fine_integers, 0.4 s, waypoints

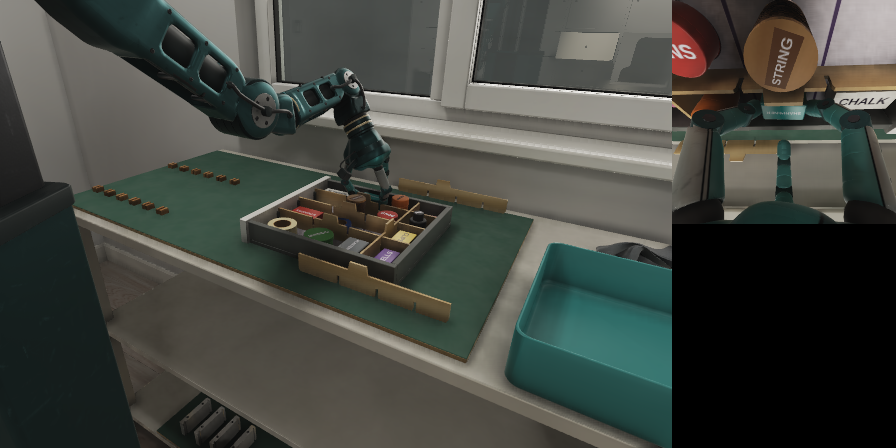R 567 -333 56, 33 -17 -93, 80 56 18, 59, tips 0 -37 153, 31 18 154, -36 21 152. Base. Camera -342 -352 407, 89 10 -43, 12 -99 1
56653,-33304,5574,13108,24233,89,5927,0,-3653,15325,3096,1788,15369,-3596,2076,15250,0,0,0

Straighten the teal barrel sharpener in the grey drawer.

56503,-33186,5529,12867,24276,199,4425,0,-3236,15242,2647,1575,15297,-3590,2106,15243,2,0,2
